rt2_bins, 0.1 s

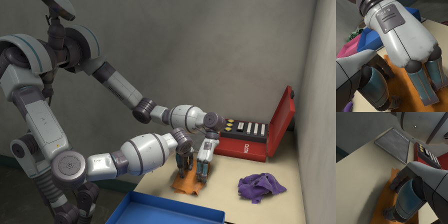R 665 62 22, 4 0 -100, 3 100 0, 54, tips 22 21 154, 30 95 155, 6 95 155. L 753 58 23, -2 -1 -100, -4 100 -1, 54, tips 21 -21 153, 30 -95 155, 5 -95 154. Base. Camera 974 -1063 802, -30 87 -38, 94 33 0

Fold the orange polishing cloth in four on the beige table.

0 128 128 127 128 128 128 139 128 128 128 128 128 128 128 128 128 128 128 127 128 128 128 140 128 128 128 128 128 128 128 128 128 128 128 128
